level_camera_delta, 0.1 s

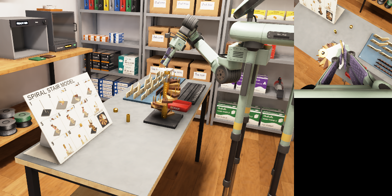R 112 290 1390, -49 86 -10, -19 0 98, 3. Base. Camera 604, 1 34 94, 100 -4 0

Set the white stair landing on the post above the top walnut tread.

R500505500500500500497 B500500500
